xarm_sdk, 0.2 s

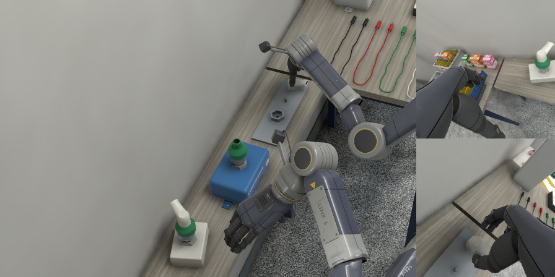R 575 -398 69, 13 1 -99, 9 -100 0, 50, tips 15 14 124, 24 79 125, 6 79 125, -10 40 66, -21 39 60. L 481 270 275, 7 -4 -100, -77 -63 -3, 96, tips 15 12 123, 21 -106 124, 4 -106 125, -13 -107 122, -28 -104 102. Base. Camera 185 1020 1497, 29 -59 -75, -94 -33 -11
right.set_servo_cartesian([574.5, -398.3, 68.9, -180.0, -7.7, 5.1])
right.set_gripper_position(445)
right.move_thumb(15.0, 14.0, 124.3)
right.move_index(24.1, 79.3, 125.4)
right.move_middle(6.3, 79.3, 125.1)
right.move_ring(-9.7, 40.3, 66.1)
right.move_little(-20.9, 38.8, 59.8)
left.set_servo_cartesian([481.1, 270.0, 275.0, -178.5, -4.4, -50.7])
left.set_gripper_position(850)
left.move_thumb(15.0, 12.0, 123.1)
left.move_index(21.1, -105.6, 124.2)
left.move_middle(4.0, -106.2, 125.3)
left.move_ring(-12.6, -106.9, 121.5)
left.move_little(-28.2, -104.4, 102.2)
base.move(0.0, 0.0, 0.0)

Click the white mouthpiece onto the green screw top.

right.set_servo_cartesian([577.6, -400.0, 50.7, -180.1, -8.2, 5.1])
right.set_gripper_position(400)
right.move_thumb(15.1, 17.0, 124.3)
right.move_index(24.1, 77.7, 125.4)
right.move_middle(6.4, 77.7, 125.1)
right.move_ring(-9.8, 40.2, 65.7)
right.move_little(-20.9, 38.8, 58.8)
left.set_servo_cartesian([480.9, 270.2, 275.0, -178.4, -4.4, -50.7])
